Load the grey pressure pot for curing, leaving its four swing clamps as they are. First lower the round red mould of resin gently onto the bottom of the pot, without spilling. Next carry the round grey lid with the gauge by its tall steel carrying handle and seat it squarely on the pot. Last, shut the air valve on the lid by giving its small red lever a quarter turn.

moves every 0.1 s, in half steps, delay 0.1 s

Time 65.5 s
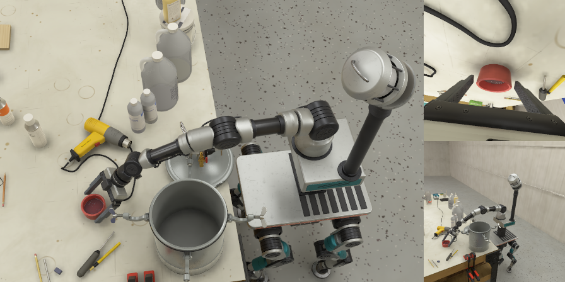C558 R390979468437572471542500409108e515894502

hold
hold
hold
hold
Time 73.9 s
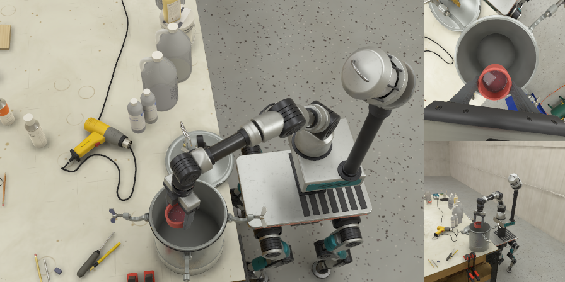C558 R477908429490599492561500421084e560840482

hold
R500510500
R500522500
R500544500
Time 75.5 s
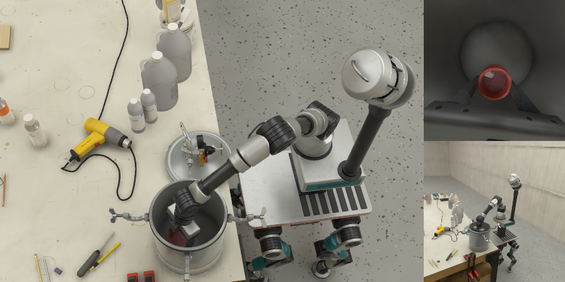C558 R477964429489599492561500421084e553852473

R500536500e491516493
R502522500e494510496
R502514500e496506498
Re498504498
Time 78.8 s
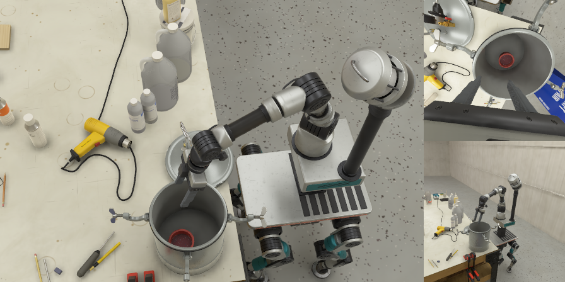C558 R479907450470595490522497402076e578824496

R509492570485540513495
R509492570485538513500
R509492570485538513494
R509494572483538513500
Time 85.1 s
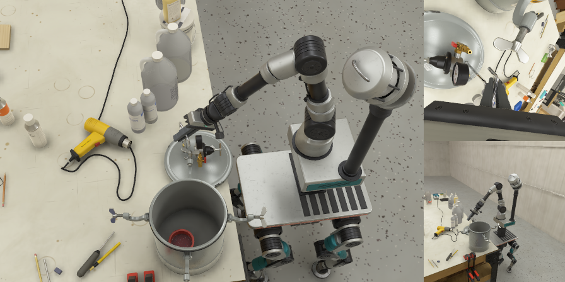C558 R471937521437578497427439470007e578820526

R500516502503500492500
R500518502503500492500
R500518504503500490500
R500518504503500490500
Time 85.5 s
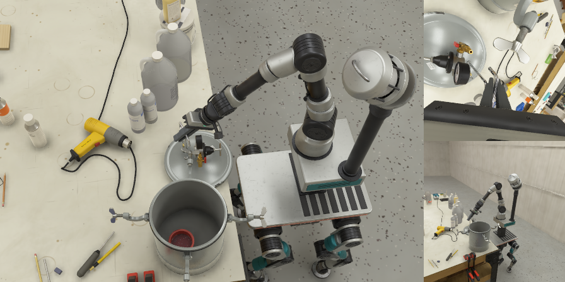C558 R472937521440580498424442469007e578820529

R502518502503500490500
R500516502
hold
hold
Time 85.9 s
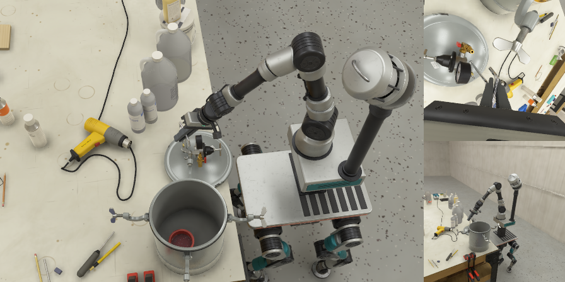C558 R472938522444583499422446468007e577820531

hold
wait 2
Re491502489
hold
Re491502481
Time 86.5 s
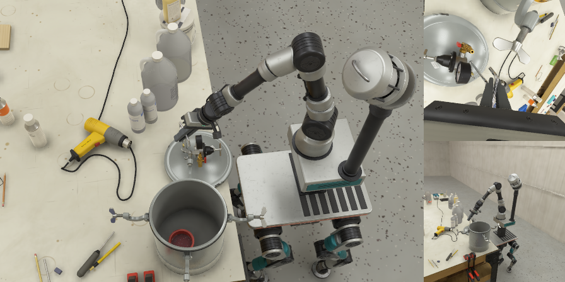C558 R472938521444583499422446468007e577820530

hold
Re491502479
R498512502
R500504502502500496500
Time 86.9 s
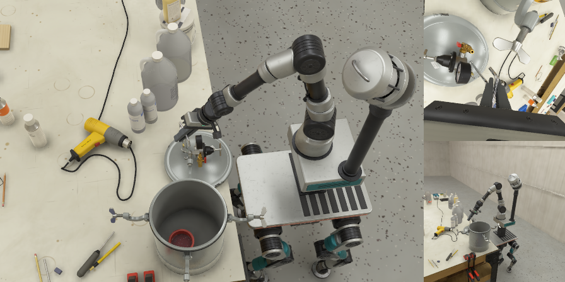C558 R472938521444583499422446468007e577820528

R502492506504500494500
R507472510503500492500
R515446517503500492500
R526420526503500492500
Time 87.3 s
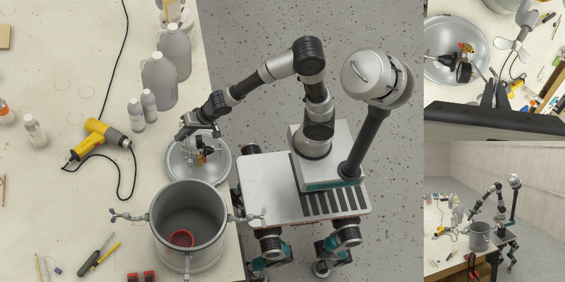C558 R473937522445584500421448468007e578820527

R534402530
R545390537
R545390539
R545386541504500496500
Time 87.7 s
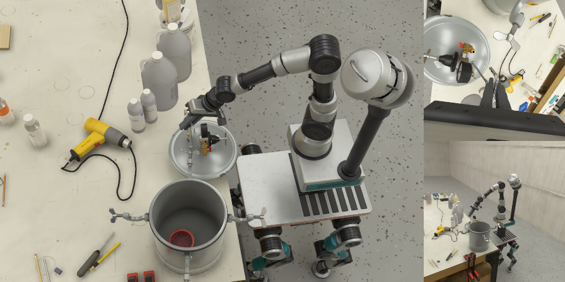C558 R478923528447585500420449468007e590817526

R547388541
R545384541
R540378535502500494500e556504494
R534374528e546504503
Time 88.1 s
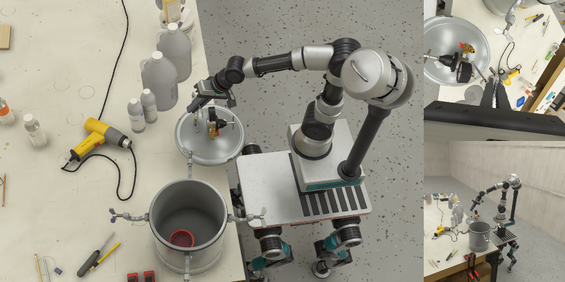C558 R485905535446584500421449468007e605817522

R525370520502500496500e537504510
R519366513e525502510
R514364503502498496500e513502511
R507366491
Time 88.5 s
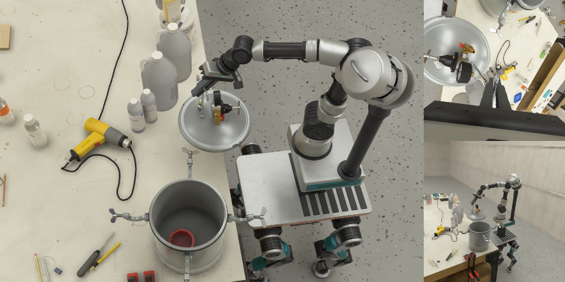C558 R489885538445584499421448468007e614817523

R502374476502498496500
R495386458502498496500
R490406437502496496500
R486428415502494496500
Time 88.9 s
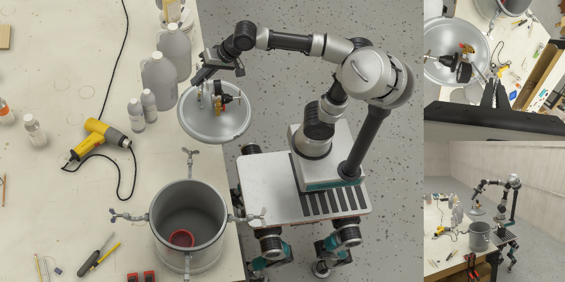C558 R488865533445583499422448466007e615817523

R483450397502494496500
R482466385502494494500
R482478377501492492500
R481486373501492492500
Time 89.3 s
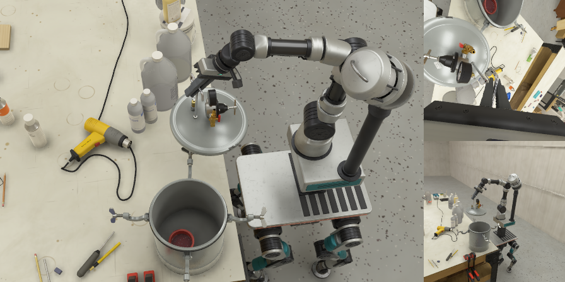C558 R484859514444582497424447464007e611817523

R481486373501492492500
R479484373499492492500
R482484375499492492500
R482486377501492492500
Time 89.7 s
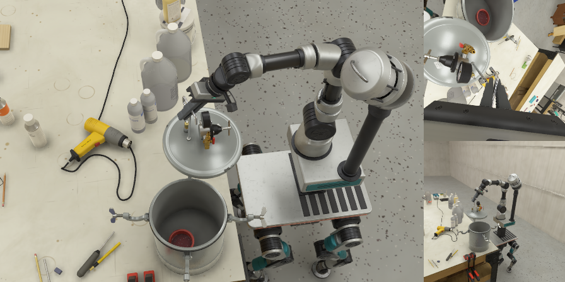C558 R479859491444583495425447461007e603817522

R482484381502490494500
R484484385501490492500
R484484389
R486484389501494492500
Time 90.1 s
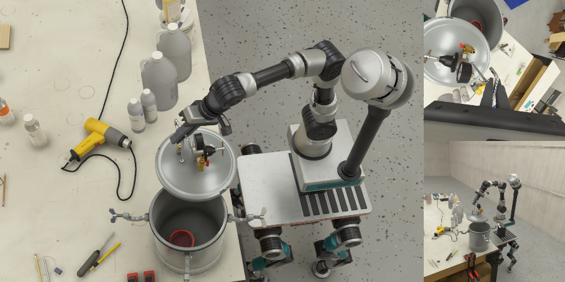C558 R474860470444583492427447457007e591817520

R484484387501492492500
R482482383500492494500
R484484385500492494500
R487490393502494494500
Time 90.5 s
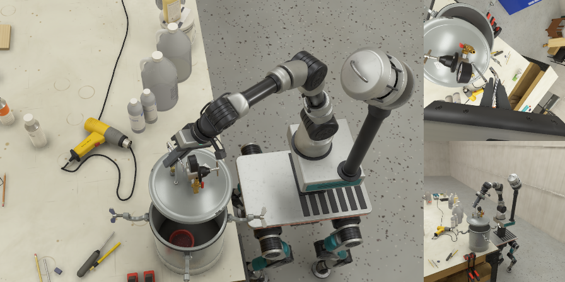C558 R470860449445583491428447454007e576821513

R490494406502494494500
R491500428501496492500
R497502450
R500500470
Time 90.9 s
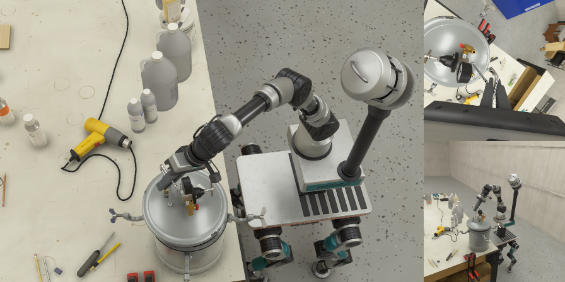C558 R466863432445583488430447453007e564828503

R507494485
R510490499
hold
hold
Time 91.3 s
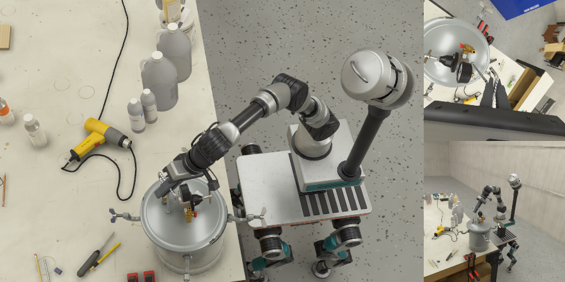C558 R465865428445583488430447453007e562830499

R510482505503500490500
R510482505505500488500
R512484505505500486500
hold
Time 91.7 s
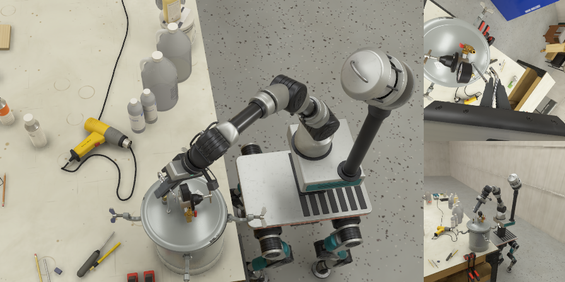C558 R465865428447584489429448452007e561831499

R510484505503500492500
R511482507
R511484509505500490500
R513484509507500487500
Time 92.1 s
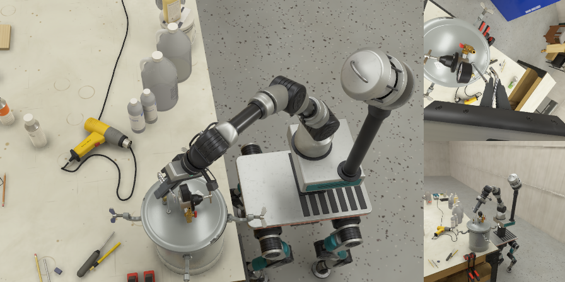C558 R465865428447584489429448452007e560831498

hold
hold
hold
R513488511
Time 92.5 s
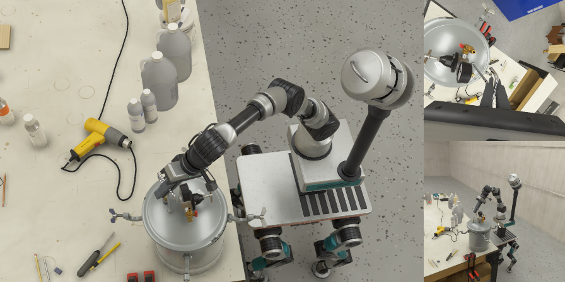C558 R465865427448584489429449452007e559832497

R517492515503500488500
R519500517
R519506517501500488500
R517510515501502488500
